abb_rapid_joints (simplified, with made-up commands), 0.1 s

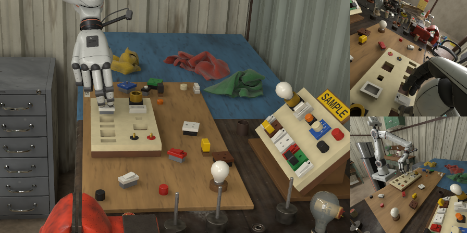R joints -12 4 114 -64 95 105, 507 -50 101, 13 -3 -99, -30 -95 -1, 36, tips 21 38 177, 34 95 178, 9 95 177, -14 57 93, -30 56 85. Torso joints 329. Base. Camera 56 -1556 755, 37 83 -41, 92 -38 6
MoveAbsJ [-12.0,3.5,113.6,-64.2,95.3,105.3], v10, fine, tool0;
g_MoveTo 35.9;
Set_thumb [21.3,37.8,176.6];
Set_index [33.9,95.2,178.3];
Set_middle [9.3,94.7,177.4];
Set_ring [-13.7,57.1,93.2];
Set_little [-30.5,55.6,84.7];
Set_torso [329.4];
Set_base [0.0,0.0,0.0];

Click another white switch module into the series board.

g_MoveTo 26.0;
Set_thumb [21.4,43.0,176.6];
Set_index [33.9,88.8,178.3];
Set_middle [9.3,90.1,178.0];
Set_little [-30.2,55.6,84.8];
Set_base [0.1,-0.2,0.0];
